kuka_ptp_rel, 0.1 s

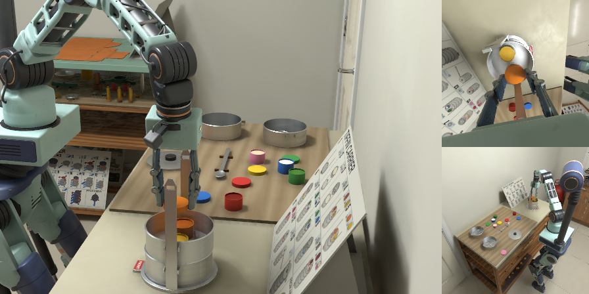R joints 33 46 -14 66 16 76 40, 496 -359 1016, -2 15 -99, -100 -2 1, 50. Torso joints 388. Base. Camera 748 -1457 1552, -14 92 -36, 99 16 2

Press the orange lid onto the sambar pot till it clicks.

PTP_REL {A1 0.00, A2 0.41, A3 0.05, A4 -0.71, A5 0.03, A6 0.27, A7 0.18}
GRIP(40.2)
